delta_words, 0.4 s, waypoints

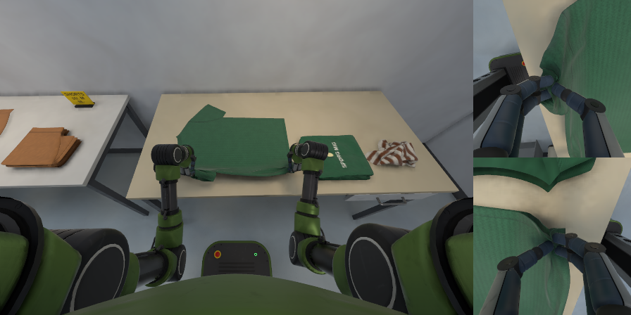R 279 743 417, 0 100 -4, 21 -4 -98, 0, tips 0 -6 141, 12 8 144, -12 10 145. L -209 680 362, 0 100 -2, 27 2 96, 0, tips 0 6 142, 12 -6 144, -12 -5 144. Base. Head 0 57. Camera 1606, 0 84 54, 100 0 0

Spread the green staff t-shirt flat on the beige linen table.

R right 2 up 13 away 24 tipnear 9t500518490i500482491m500481491 L left 1 up 32 away 74 tipnear 6t500479488i500516492m500515492 B500500500 E499500
